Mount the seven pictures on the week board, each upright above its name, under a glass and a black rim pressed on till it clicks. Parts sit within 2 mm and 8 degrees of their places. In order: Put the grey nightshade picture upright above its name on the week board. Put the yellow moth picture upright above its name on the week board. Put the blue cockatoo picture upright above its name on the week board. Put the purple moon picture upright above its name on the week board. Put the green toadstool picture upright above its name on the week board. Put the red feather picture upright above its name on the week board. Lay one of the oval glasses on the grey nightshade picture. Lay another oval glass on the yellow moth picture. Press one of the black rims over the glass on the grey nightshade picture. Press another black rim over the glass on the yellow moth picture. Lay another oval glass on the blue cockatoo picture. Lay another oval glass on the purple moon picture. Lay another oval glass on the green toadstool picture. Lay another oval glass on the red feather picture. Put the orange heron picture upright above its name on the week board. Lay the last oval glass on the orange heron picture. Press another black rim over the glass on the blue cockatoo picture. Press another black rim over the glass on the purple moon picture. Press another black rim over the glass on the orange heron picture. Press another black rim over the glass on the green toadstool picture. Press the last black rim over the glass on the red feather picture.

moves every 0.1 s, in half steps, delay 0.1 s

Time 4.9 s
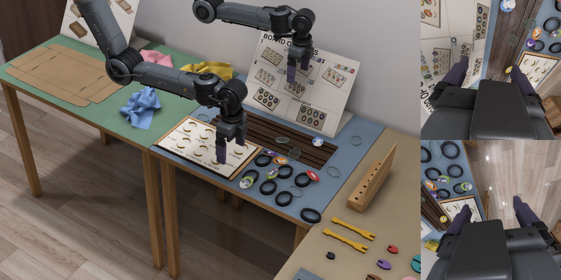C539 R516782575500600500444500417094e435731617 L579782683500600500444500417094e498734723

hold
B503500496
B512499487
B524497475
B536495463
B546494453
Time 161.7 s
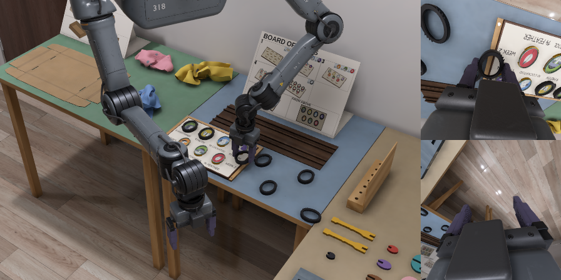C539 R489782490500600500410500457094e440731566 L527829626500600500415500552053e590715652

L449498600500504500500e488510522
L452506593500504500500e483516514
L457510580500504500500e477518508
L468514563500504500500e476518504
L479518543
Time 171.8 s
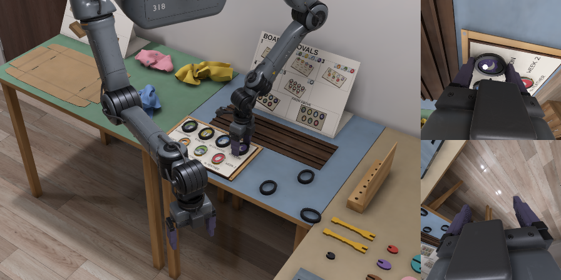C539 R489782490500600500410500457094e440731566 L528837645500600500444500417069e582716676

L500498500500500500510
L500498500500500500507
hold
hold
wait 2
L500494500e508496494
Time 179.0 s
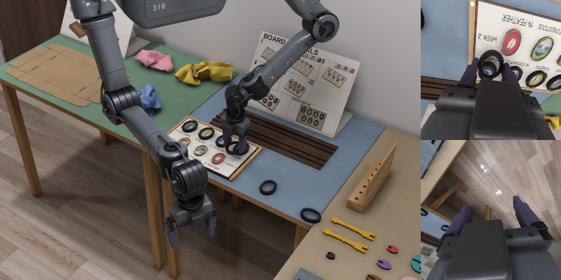C539 R489782490500600500410500457094e440730566 L518828636500600500417500555053e586717657

L394504543e434548481
L394504543e429546478
L400506538
L410508534
L426510530
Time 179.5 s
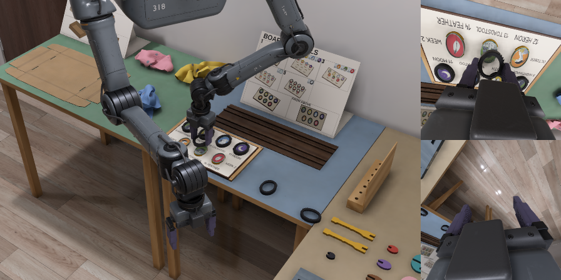C539 R489782490500600500410500457094e440731566 L489829648500600500417500556053e568730653

L442512522
L466514513
L481514508
L493510504
L498506501
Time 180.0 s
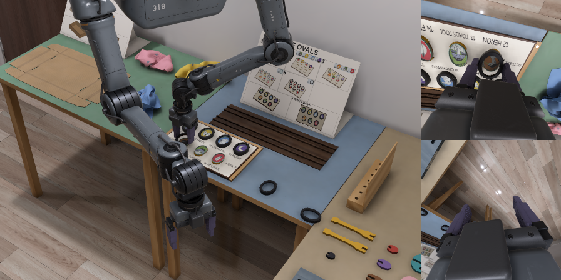C539 R489782490500600500410500457094e440731566 L475833653500600500417500555053e555735653

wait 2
L500500500
hold
L500502500
L500506500
L498512501
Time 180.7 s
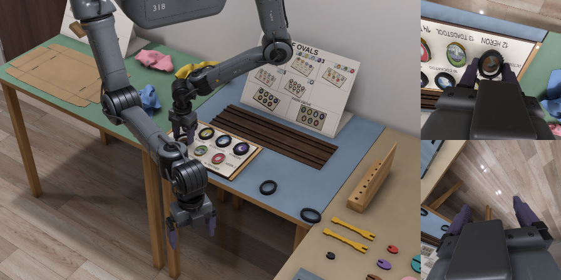C539 R489782490500600500410500457094e440731566 L475834653500600500417500555053e554735653

L499514503
L501514502
L500514500
L500512500
L500512500
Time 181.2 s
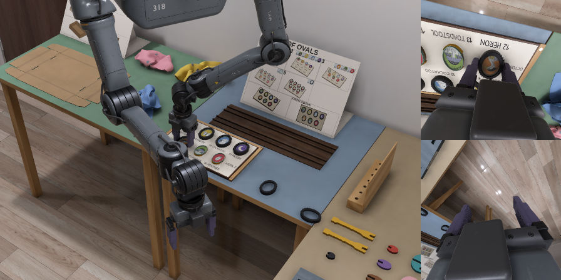C539 R489782490500600500410500457094e440731566 L475837653500600500417500555053e552735653

L500514500
hold
L500514500
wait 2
L500506500
L500500500
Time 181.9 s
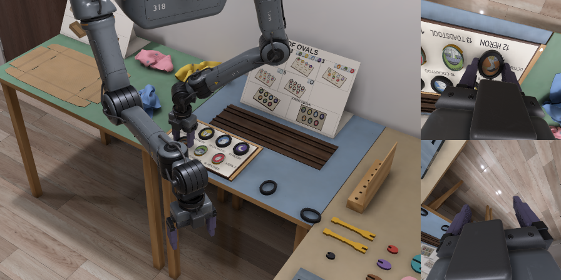C539 R489783490500600500410500457094e440731566 L475837653500600500417500555053e552735653

hold
hold
hold
L500500500500500500510
L500500500500500500509
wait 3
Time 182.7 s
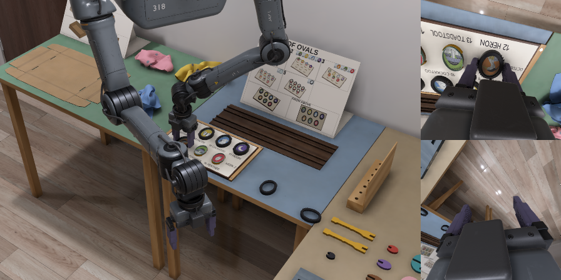C539 R489782490500600500410500457094e440731566 L475837653500600500417500555063e552735654

hold
L500492500
L500478500
L517470489
L542470469
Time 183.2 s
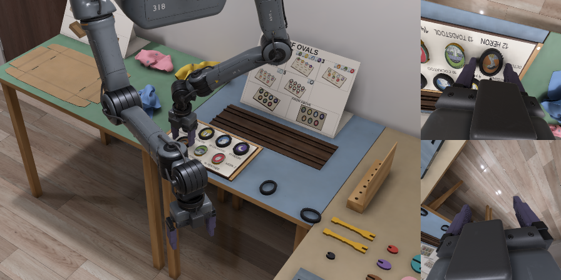C539 R489782490500600500410500457094e440731566 L475834653500600500417500555062e553735653

L566476448e564478495
L583484434
L592490429
L595492429
L595496429e553470510
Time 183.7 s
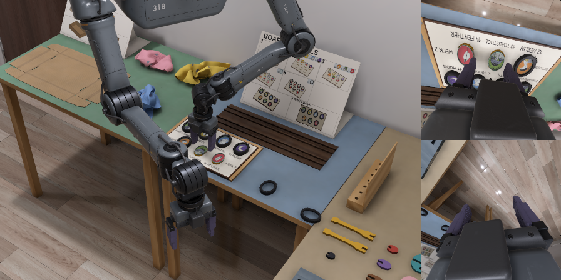C539 R489782490500600500410500457094e440731566 L496829637500600500417500555062e570728655

L595498429e544472501
L593500427
L595502429500502500500
L595504429
L593504427
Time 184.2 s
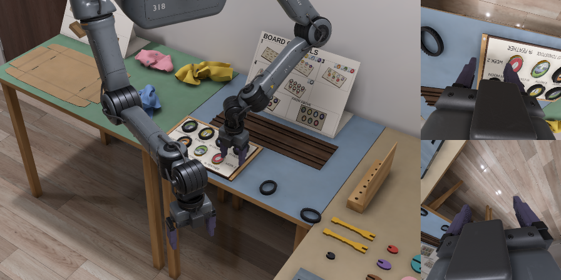C539 R489782490500600500410500457094e440731566 L522829618500600500417500556062e582721656

L591508431e523484473
L583510437e519486468
L571512445
L558514456
L541516468
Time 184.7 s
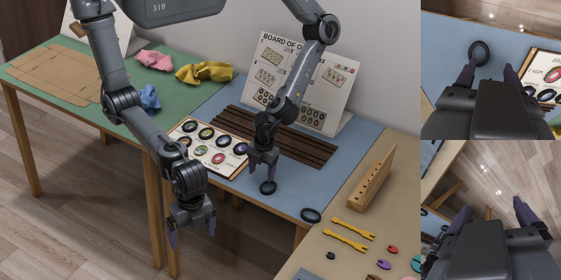C539 R489782490500600500410500457094e440731566 L545831600500600500417500556062e588717649

L524518482
L510514493
hold
L500502500
hold
hold
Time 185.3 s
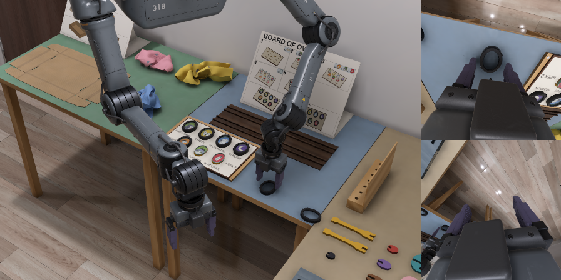C539 R489782490500600500410500457094e440731566 L550834597500600500417500556062e587718646

L500512500
L500524500
L497528499
L500524500
L501514502
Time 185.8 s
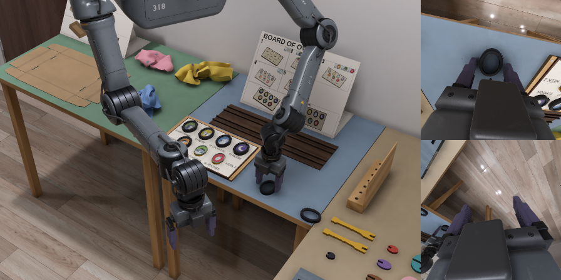C539 R489782490500600500410500457094e440731566 L549839597500600500417500556062e585719645

hold
L500500500
hold
L502500499500500500480
hold
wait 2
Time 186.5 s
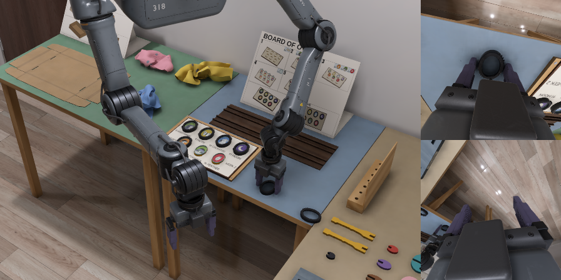C539 R489782490500600500410500457094e440731566 L550840597500600500417500556062e584720644

hold
hold
L498496501
L498482501
L494468506
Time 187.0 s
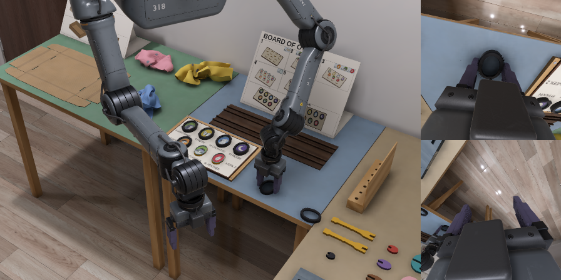C539 R489782490500600500410500457094e440731566 L550840597500600500417500556053e584720645

L471460525
L442460546
L417468563e498500530
L405478574e490508528
L400486574e480514528
